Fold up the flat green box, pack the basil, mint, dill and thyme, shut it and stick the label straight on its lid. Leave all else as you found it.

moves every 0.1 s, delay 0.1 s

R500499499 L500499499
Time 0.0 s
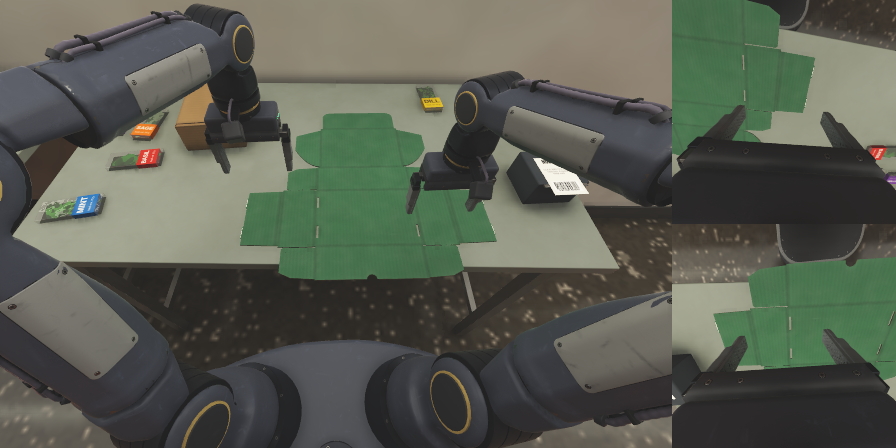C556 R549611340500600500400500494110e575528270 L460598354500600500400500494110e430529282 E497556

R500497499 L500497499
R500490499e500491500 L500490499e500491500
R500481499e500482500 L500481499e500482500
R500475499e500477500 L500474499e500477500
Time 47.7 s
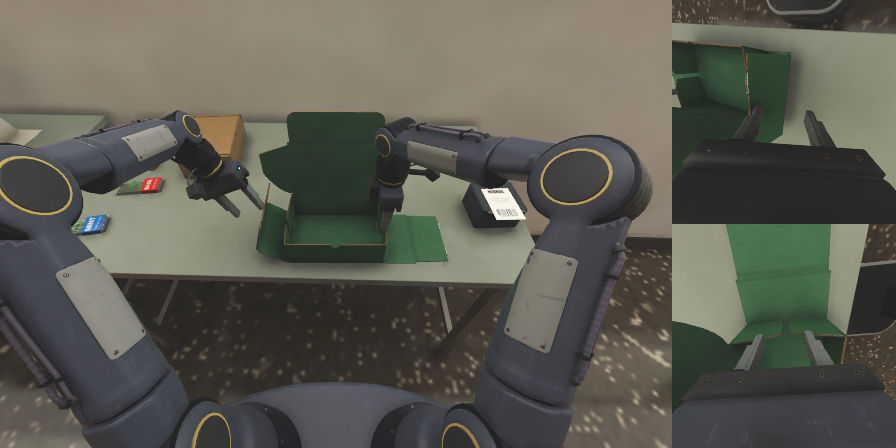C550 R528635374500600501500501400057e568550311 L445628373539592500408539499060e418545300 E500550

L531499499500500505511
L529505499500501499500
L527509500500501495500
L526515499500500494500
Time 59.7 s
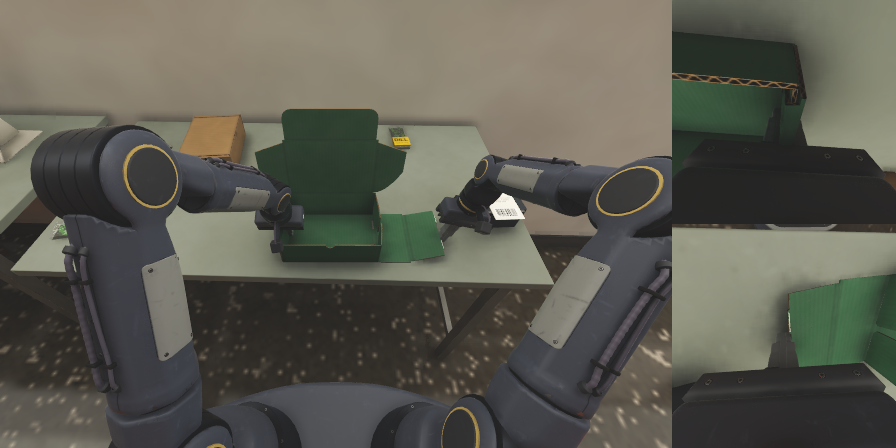C550 R568652371472596500404472500000e586553306 L464652376500595532400500500009e444541305 E500550

R486472503500500519500
R480468505500500518500
R477469505500500516520
R475474505
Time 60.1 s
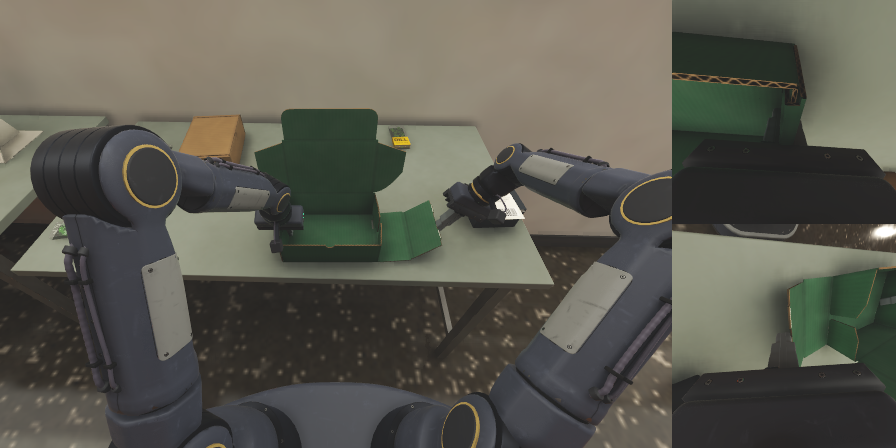C550 R561640372448585499415448499000e591554303 L464652376500595532400500500009e444542305 E500550

R475477505500500500540
R473479504500500490500
R472481503500500484540
R471484502501500481532
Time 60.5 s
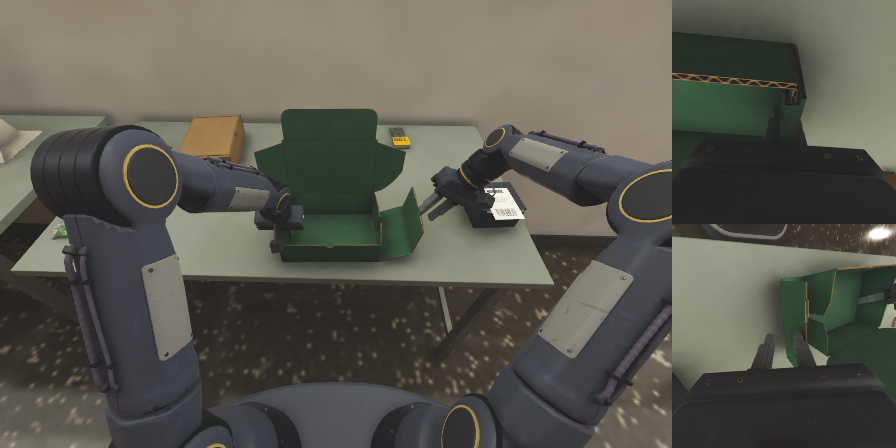C550 R551630374452588499412452499035e587551302 L464652376500595532400500499009e444541305 E500550

R473489501501500482533
R471494501500500488500
R468499500500500495514
R469504500500500501500
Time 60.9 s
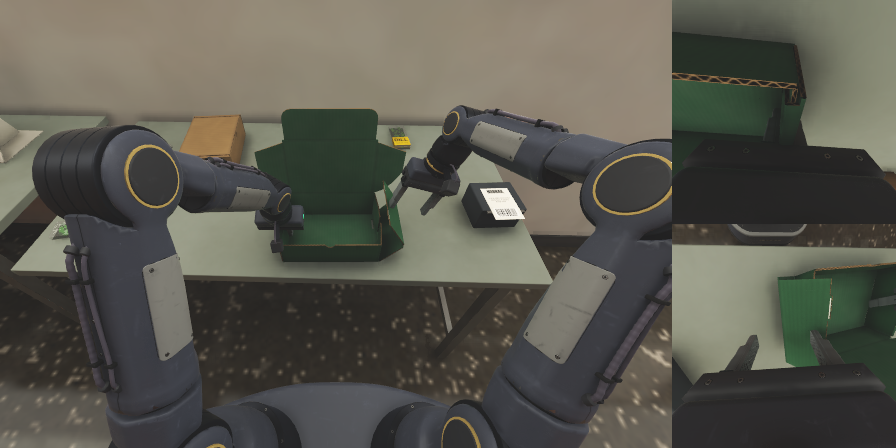C550 R540626374470595500405470499082e576545302 L464652376500595532400500499009e444542305 E500550

R472509500500500505500e500506508
R474516500499500506500
R475520500500500505493
R475516501501501503500
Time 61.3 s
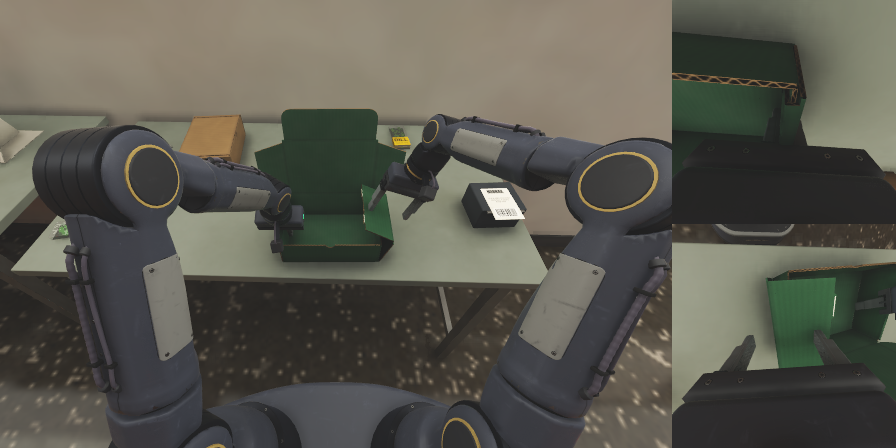C550 R530629374465594500406465499085e574546305 L464652376500595532400500499009e444542305 E500550

R477509501502501500487
R479506501504501498500
R483507501506502495492
R488511501507502490500
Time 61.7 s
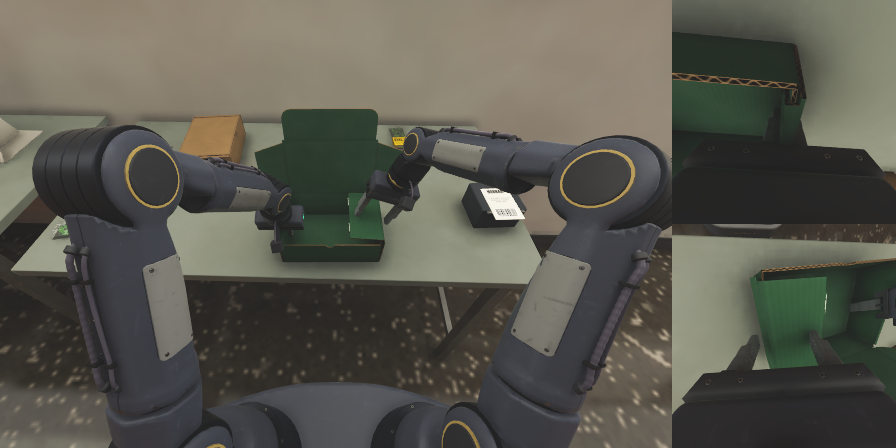C550 R519635374464593504407464499070e571547308 L464652376500595532400500499009e445541305 E500550

R492515502507502485492
R497518502506502483500
R498520501507502484489
R501523502508501487500
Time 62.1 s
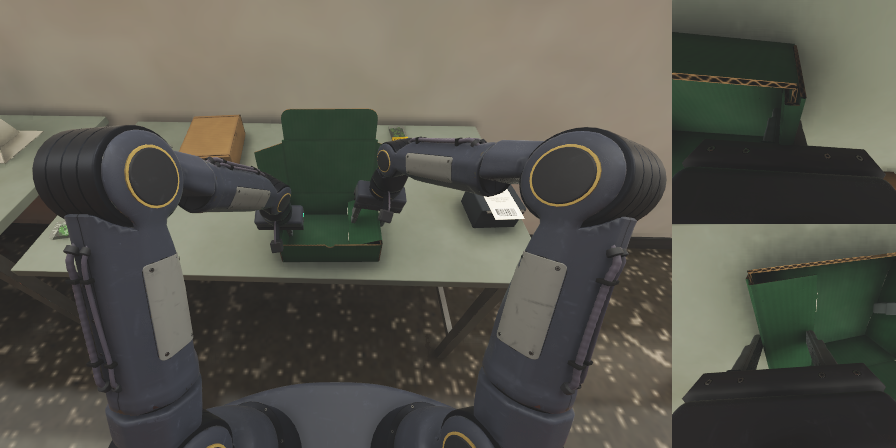C550 R518640375485598515401485500057e562544308 L464652376500595532400500499009e444542305 E500550

R499524501509500490490
R501523502509500493500
R500520502509500496486
R502513501507500499500
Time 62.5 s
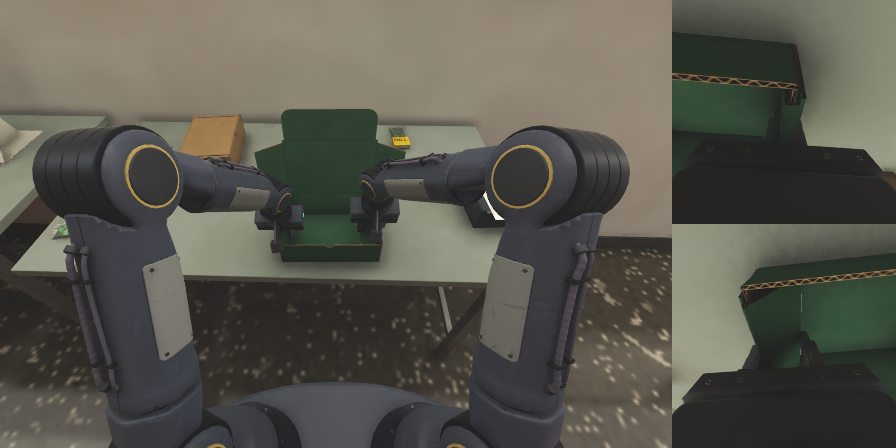C550 R521648376500596528400500499038e551543307 L464652376500595532400500499009e444542305 E500550

R500508500506500501490
R502505500503500501490
R502503500501500500490
R504502500500500500490
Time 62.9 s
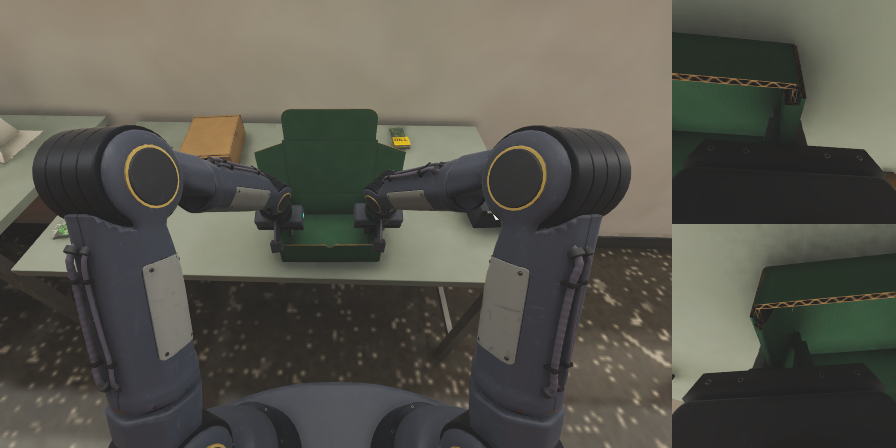C550 R523650376500594535400500499021e550541306 L464652376500595532400500499009e444542305 E500550

R503501500500500500490
R503500500499501500491
R500500500499500500495
hold
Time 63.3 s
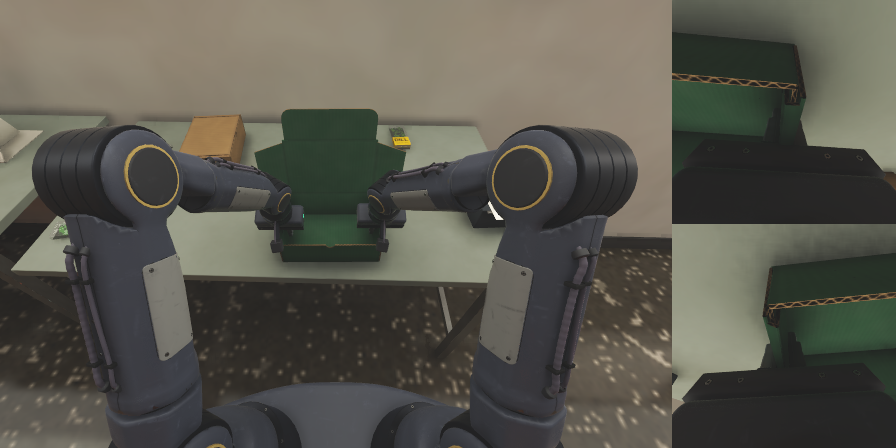C550 R524650376500594534400500499009e551541305 L464652375500595532400500499009e444542305 E500550

R499501500500500500500
R499502500
R499504500
R499509500
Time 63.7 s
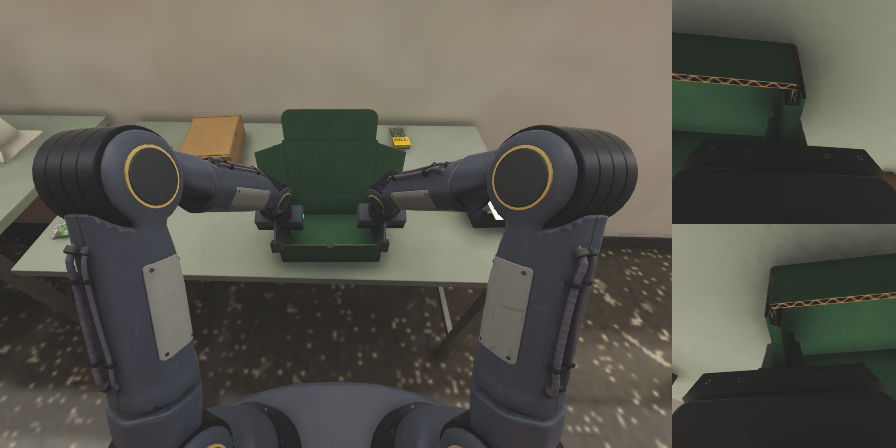C550 R524650376500594534400500499009e551541305 L464652376500595532400500499009e444542305 E500550

R499514500
R499519500
R499522500
R499522499
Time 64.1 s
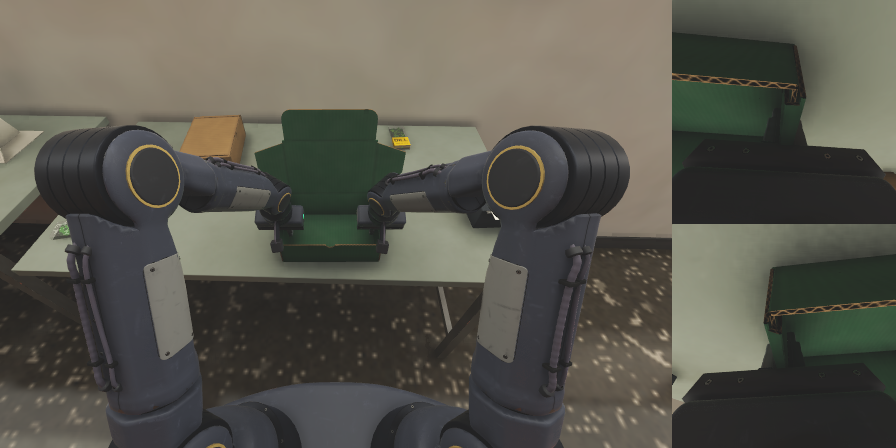C550 R524651377500594535400500499009e550542307 L464652376500595532400500499009e445542306 E500550

R499523499
hold
R499520500
hold
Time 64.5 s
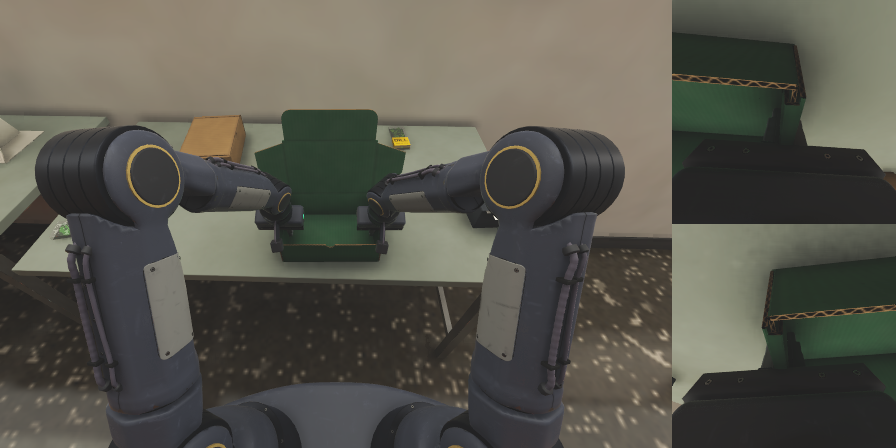C550 R524652376500594534400500499009e550542308 L464652376500595532400500499009e445542306 E500550

hold
hold
hold
R499510500 L495509499
R499502500500500500525 L495501499503501500525
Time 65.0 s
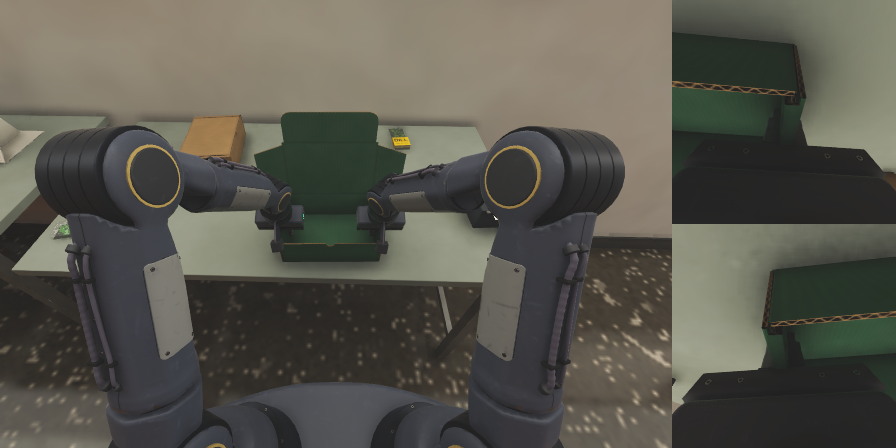C550 R524652376500594534400500499009e550542308 L464652376500595532400500499009e445542306 E500550

R499499501 L495498499
L496498499503501500500
L499498499
hold
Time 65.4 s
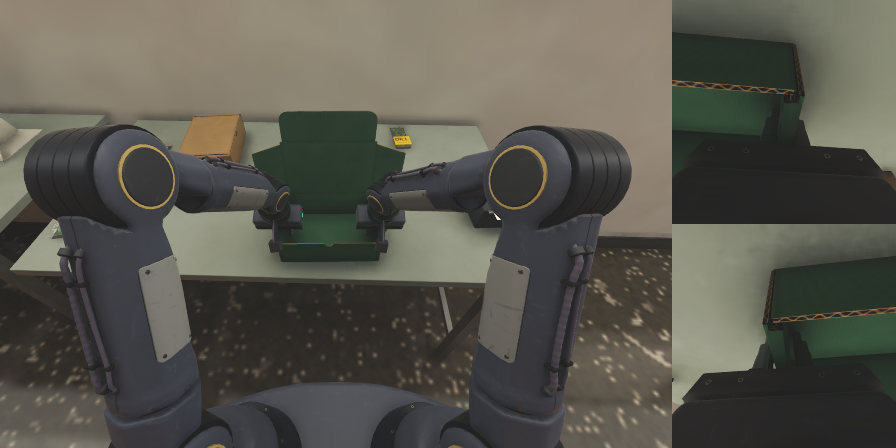C550 R524651375500594533400500499025e551542305 L464651375500595532400500499015e445540303 E500550

hold
R501501499
R501500499
L500500499
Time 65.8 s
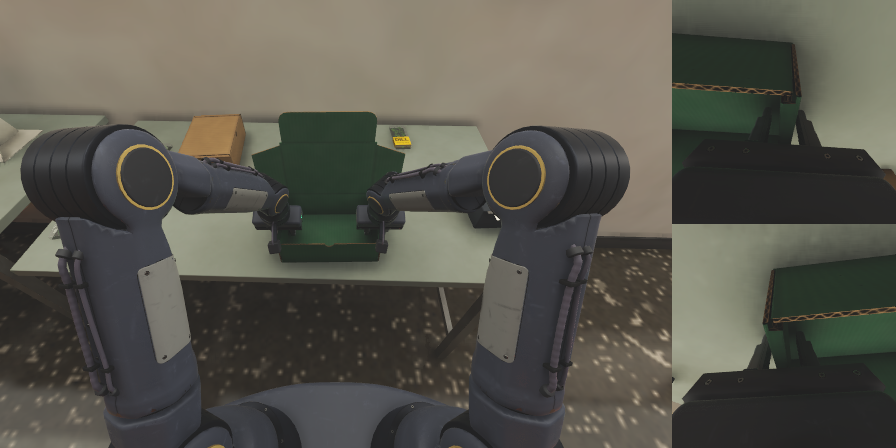C550 R524651375500594534400500499034e550542305 L463651375500594534400500500034e445540303 E500550

R501499499 L500499499
R501498499
L500499500
hold
hold
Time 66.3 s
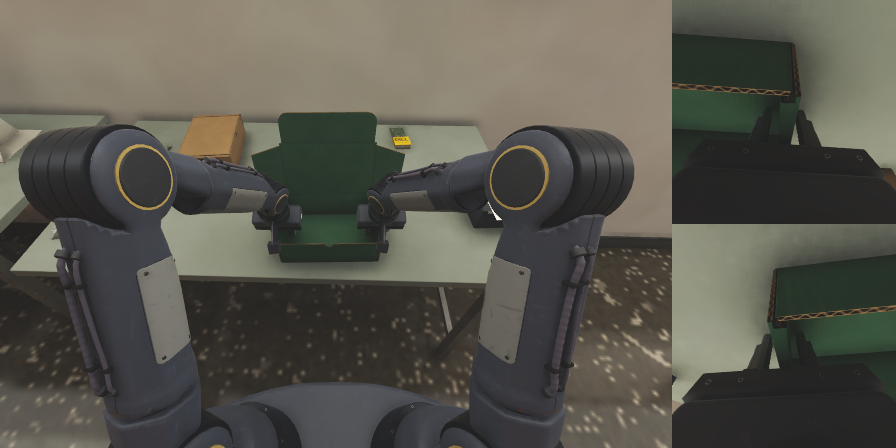C550 R525651375500594534400500499034e551541305 L463651374500594534400500500034e444540302 E500550

L500500499
hold
hold
hold
R501500498 L500500498
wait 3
R500498499 L500498499
R500494499e501495501 L500493499e499495501
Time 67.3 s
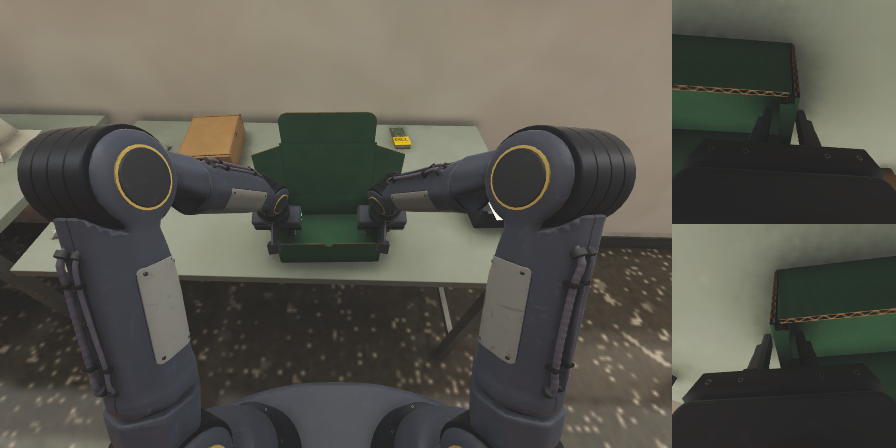C550 R525651375500594534400500499034e551541305 L463651374500594534400500500034e444540302 E500550

R500487499e501488502 L501487499e499488502
R500481499e500482502 L500481499e500482502
R500476499e501479500 L500476499e500479500
R500472499e502477498 L500472499e499477498
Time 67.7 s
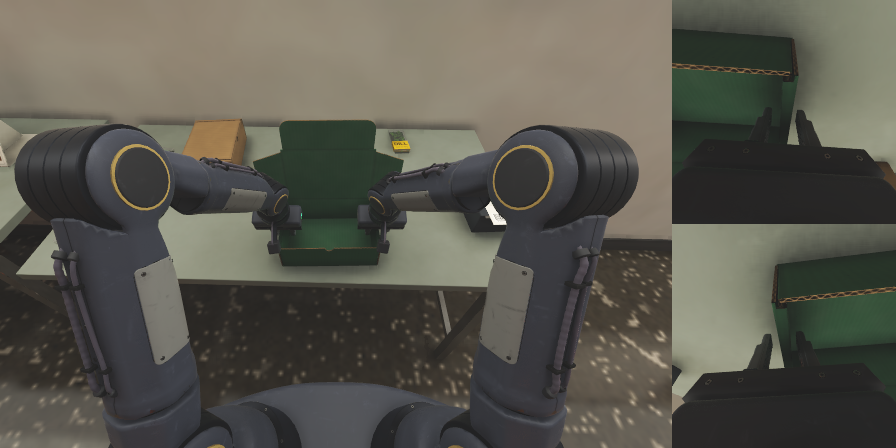C550 R525650375500594534400500499034e551542304 L463650374500594534400500500034e444541302 E500550

R500475499e501479499 L500475499e499479500
R500477500e500479501 L500477500e499480501
R500480500e500480502 L500479500e500480502
R500479499e500479501 L500478499e501479502
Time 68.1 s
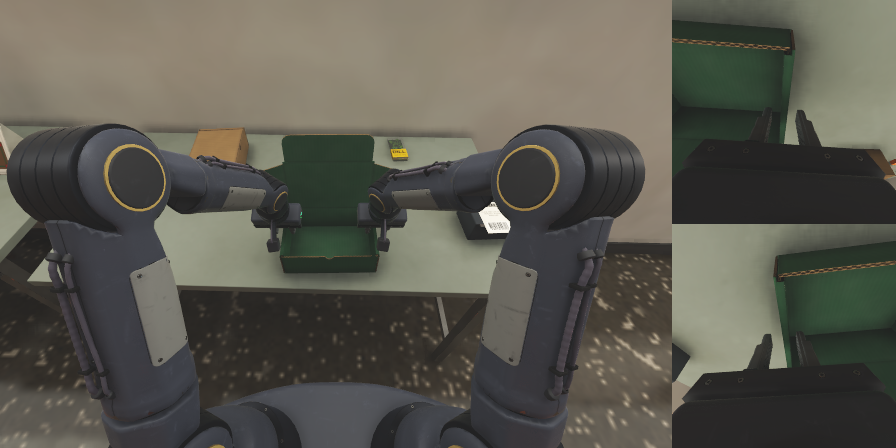C550 R525649375500594534400500499034e552541304 L463649374500594534400500500034e444539301 E500550

R500479498e500479501 L500479499e501479502
R500477499e500479500 L500478499e500479501
R500478500e500479501 L500478499e500480502
R500479499e499479501 L500479499e500480502
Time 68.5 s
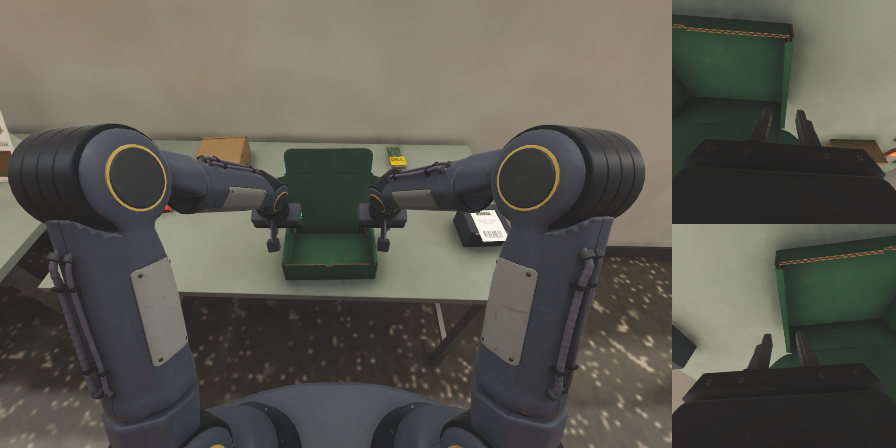C550 R525649375500594534400500499034e552542304 L463649374500594534400500500034e444540301 E500550

R500479499e499479501 L500479499e501480502
R500479499e500480501 L500479499e501480502
R500482499e500481503 L500481499e501481503
R500487499e498483504 L500486499e502484505
